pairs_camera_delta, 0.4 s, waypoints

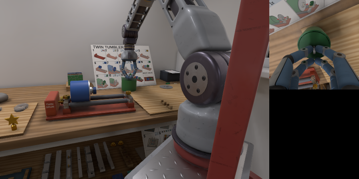R -33 -76 938, -2 99 14, 100 1 3, 4, tips 18 -9 146, 18 11 146, -18 8 146, -18 -7 146. Base. Camera 290, 3 -96 -28

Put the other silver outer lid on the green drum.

position x=+0 y=-18 z=-5 grip=+19 thumb thumb_x=+0 thumb_y=-10 thumb_z=+0 index index_x=+0 index_y=+9 index_z=+1 middle middle_x=+0 middle_y=+11 middle_z=+0 ring ring_x=+0 ring_y=-12 ring_z=+1
